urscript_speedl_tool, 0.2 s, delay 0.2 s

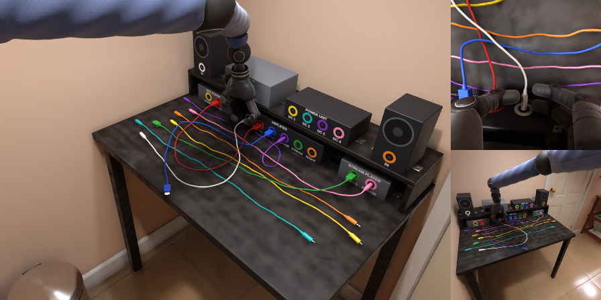R 70 740 1170, 8 100 -1, -68 6 73, 20, tips 0 -22 159, 15 20 160, -15 21 160. Base. Camera 775, 1 60 80, 100 -1 0

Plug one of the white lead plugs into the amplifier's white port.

speedl(in_tool([0.052, -0.016, -0.092, -0.03, 0.01, 0.21]), a=5)
rq_move(223)
set_thumb([0.000, 0.000, 0.000])
set_index([0.000, 0.000, 0.000])
set_middle([0.000, -0.014, 0.000])
set_base([0.000, 0.000, 0.00])
